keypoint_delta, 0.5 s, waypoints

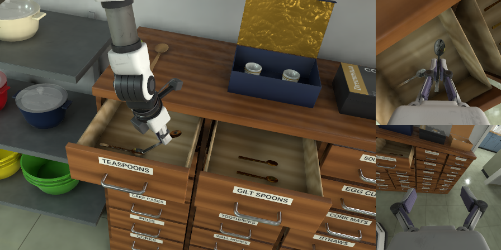R 431 398 87, 35 36 87, 92 -29 -25, 96. L -6 590 653, 30 91 30, 71 0 -70, 6. Camera 1403, 6 64 77, 100 -9 0

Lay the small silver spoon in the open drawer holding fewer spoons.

R499500499501499501501499500 L501560508497499503505500495
